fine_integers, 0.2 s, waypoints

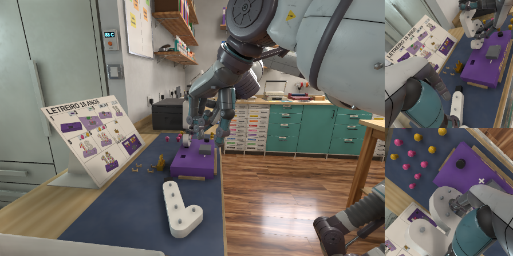R 793 -36 203, 100 7 -4, -3 -10 -99, 119, tips 22 -13 152, 34 130 154, 9 128 155. L 695 302 222, 1 0 -100, -77 64 -1, 21, tips 21 -30 154, 22 -87 155, 9 -55 93. Base. Camera 683 716 354, 12 -96 -27, -99 -13 0
79253,-3650,20257,-13413,11276,-12114,11900,2175,-1267,15224,3386,12988,15357,907,12779,15468,69534,30207,22163,-13222,28383,-41,2061,2138,-2957,15383,2241,-8662,15495,895,-5453,9275,0,0,0

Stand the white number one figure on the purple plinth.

78653,-3749,20257,-13414,11275,-12115,11897,2180,-1256,15265,3386,12888,15457,899,12823,15465,69532,30209,22168,-13222,28383,-42,2067,2144,-2992,15342,2234,-8663,15496,892,-5468,9280,-3,5,2
